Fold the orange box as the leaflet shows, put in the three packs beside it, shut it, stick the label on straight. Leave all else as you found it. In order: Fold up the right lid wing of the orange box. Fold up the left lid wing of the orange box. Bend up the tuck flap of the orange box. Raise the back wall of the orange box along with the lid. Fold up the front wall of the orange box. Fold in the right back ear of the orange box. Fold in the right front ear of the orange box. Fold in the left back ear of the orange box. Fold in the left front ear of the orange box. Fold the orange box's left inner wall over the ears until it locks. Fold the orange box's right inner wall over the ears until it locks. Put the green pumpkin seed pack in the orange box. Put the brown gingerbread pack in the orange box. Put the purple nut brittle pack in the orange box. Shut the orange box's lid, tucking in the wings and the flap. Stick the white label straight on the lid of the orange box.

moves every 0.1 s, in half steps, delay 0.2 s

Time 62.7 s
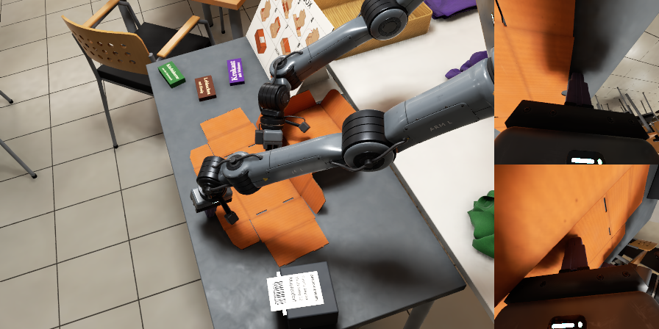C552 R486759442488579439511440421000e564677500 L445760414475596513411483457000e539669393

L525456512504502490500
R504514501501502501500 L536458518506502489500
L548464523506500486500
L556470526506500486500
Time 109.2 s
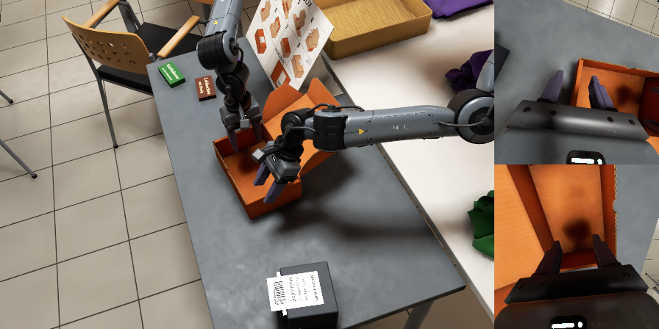C552 R472738453504599488409499459059e477648531 L483737412455587479457500590049e594677412

R500502500
hold
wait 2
R500502500
hold
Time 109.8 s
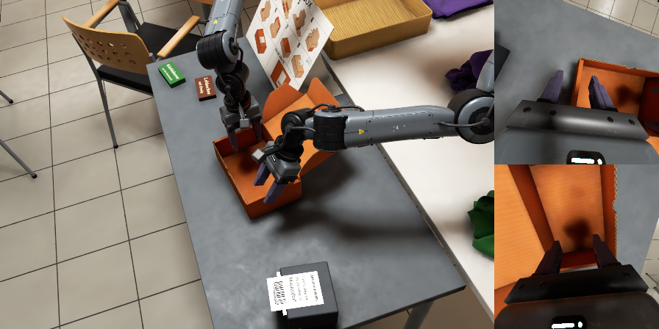C552 R472738453505599489409500459059e477648531 L483737412455587479457500590049e594677412

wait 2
B499498504
B495492514
B492487522
B493489520
hold
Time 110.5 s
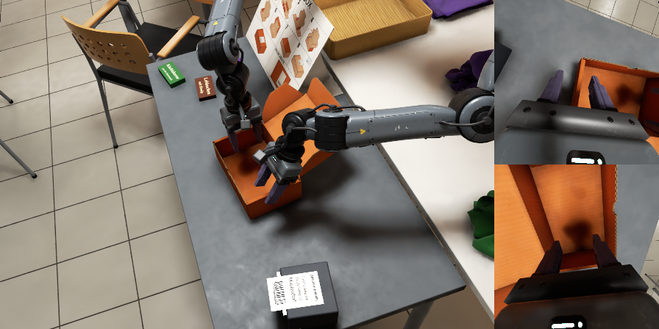C552 R473738452505599488409500458059e476648530 L485737411455587478455500589049e596677413

R500500494 B500499502
B500499502
B499498504
B498497505
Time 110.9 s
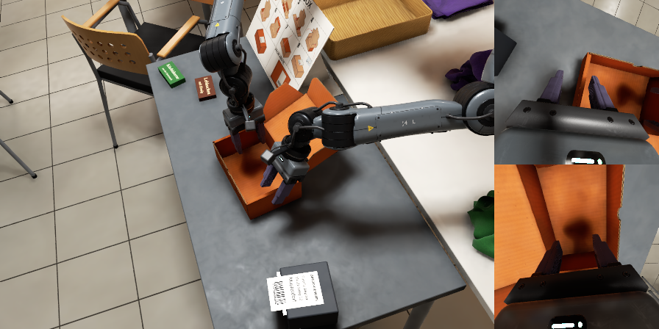C552 R475738451505599489411500454059e475648529 L488737410456587476452500588049e599677417

B497496507
B497495509
B497494510
B496494511
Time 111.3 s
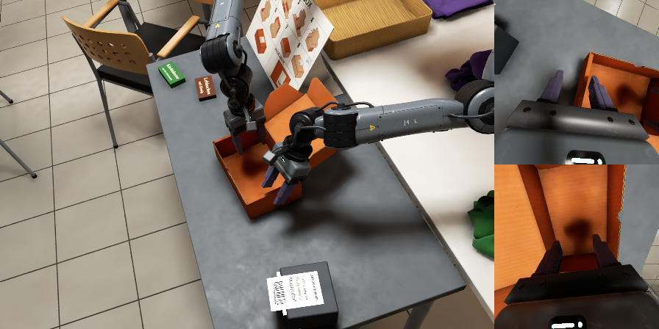C552 R475738451506599489412500453059e475648528 L489737410457587475451500587049e600677418

B495493512
B495492513
B495492514
B495492515
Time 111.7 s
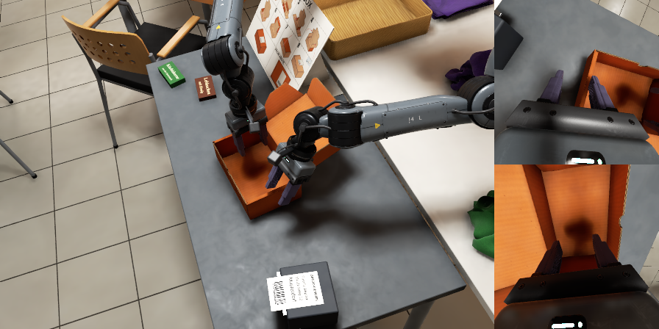C552 R477738450506599489413500450059e473648527 L492737409457587474448500585049e603677421

B495492515
B495491515
B495491516
B495491516
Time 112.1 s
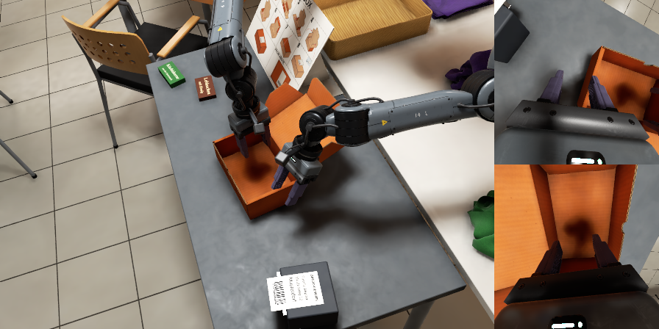C552 R479738448506599489416500446059e472648526 L496737409459587472444500583049e606677426

B495491516
B495491515
B495492515
B495492515
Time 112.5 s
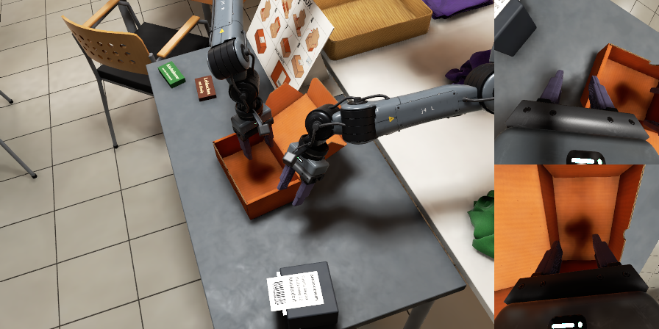C552 R480738447507599490418500442059e470648524 L499737408460587470440500580049e609677430

B495492514
B495492513
B495493512
B496494512
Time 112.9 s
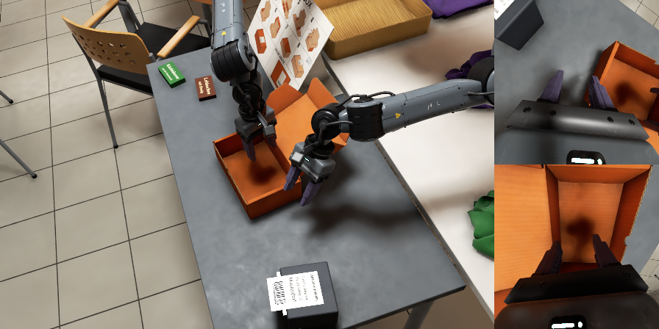C552 R483738446507599490421500438059e469648522 L504737408461587468436500577049e611677435

B497494511
B497495509
B497496507
B498497506
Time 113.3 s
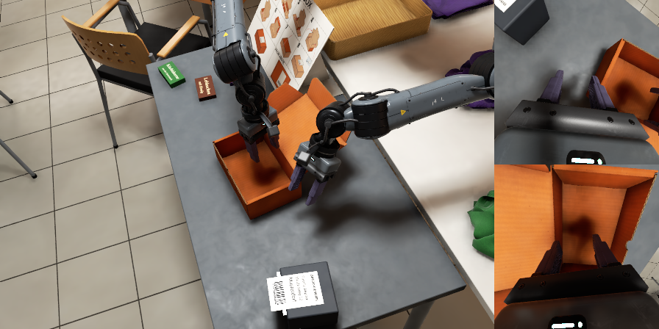C552 R484738445508599490423500436059e468648521 L507737408463587467434500575049e614677439

B499497505
B499498503
hold
B500500501
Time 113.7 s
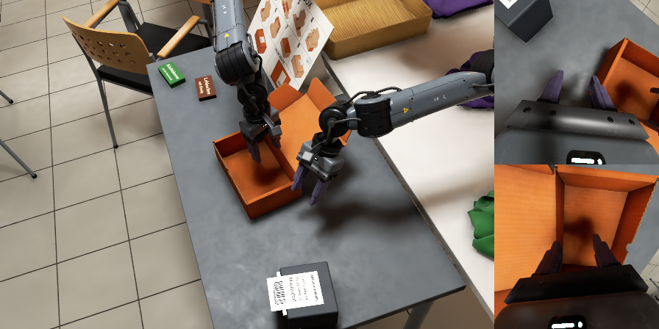C552 R486738445508599490425500434059e467648520 L509737408463587466432500573049e615677441

B499499502
B499498502
B499498503
B499498504
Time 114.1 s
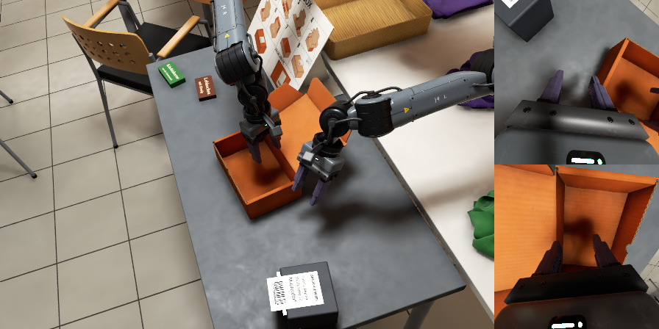C552 R486738444508599490425500434059e467648520 L509737408463587466432500573049e615677442

B498497506
B497496507
B497496507
B498496507
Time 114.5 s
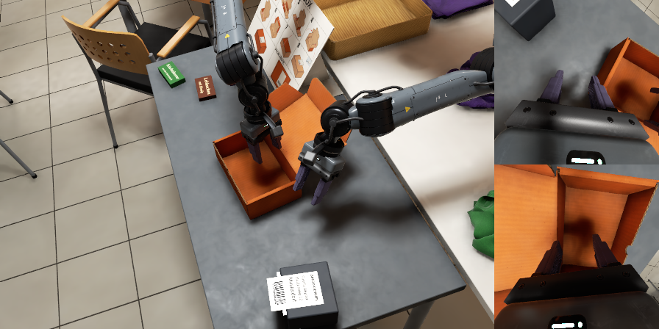C552 R486738444508599491426500433059e467648519 L510737408464587465431500572049e615677443

B498496507
B497496508
B497496508
B498496507
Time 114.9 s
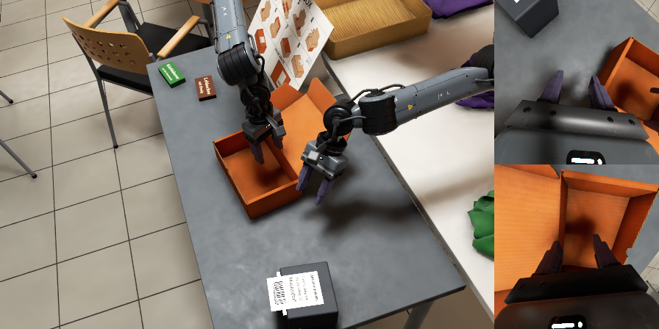C552 R487738444508599491428500431059e466648518 L512737408465587465429500571049e616677445

B498496506
B498497506
B498497505
B499498504
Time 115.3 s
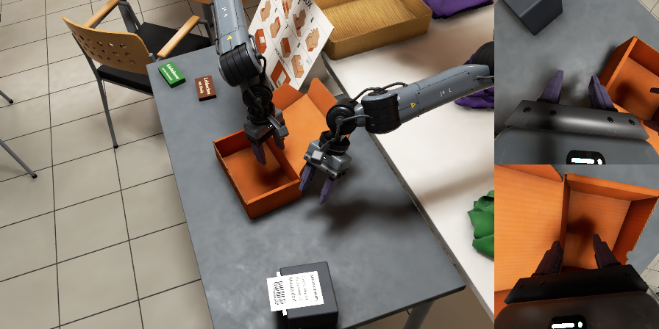C552 R488738443509599491429500429059e465648517 L514737408465587464428500569049e617677448

B499498503
hold
hold
hold
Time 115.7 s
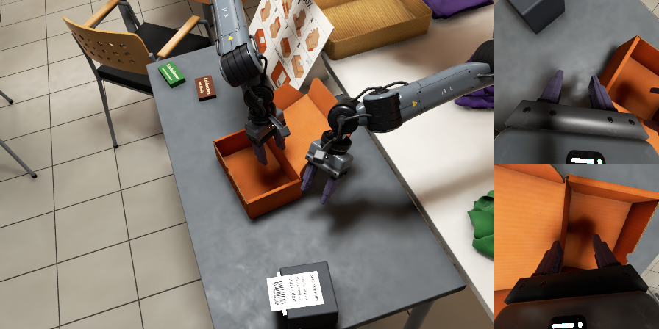C552 R489738443509599491430500428059e465648517 L515737408466587463427500568049e618677449

hold
R471496536500502500506 L494492497500504500500
R442490573500504500510 L489486494500508500500
R429490588501506501500 L482484495500508500500
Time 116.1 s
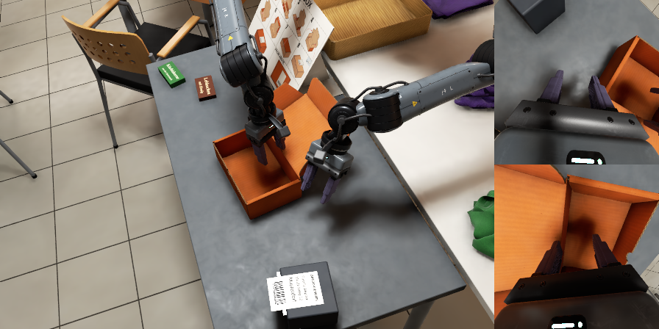C552 R489738443509599491430500428059e465648517 L515737408466587463427500568049e618677449

R433492587501506501513 L483484494500508500500
R436494584501504499500 L487486490500508500500
R435494582501504499500 L487490493500508500500
R434496584501506501500 L485492493500508500500
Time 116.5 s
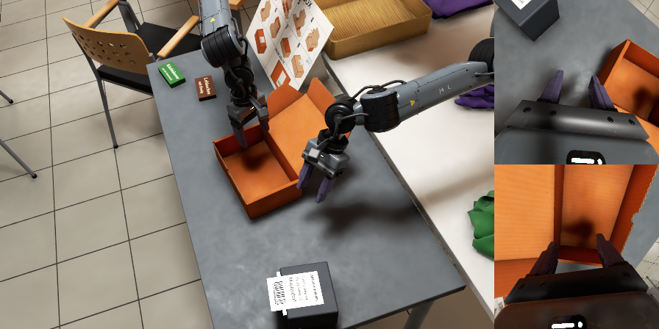C552 R475736461507599491427499431072e455645534 L512733407464587465431500572049e616675448

R435498585501506501503 L486494491500508500500
R435500585500506500500 L487494493500508500500
R434502584500504500500 L487494493500508500500
R434500584501504499500 L485496493500508500500
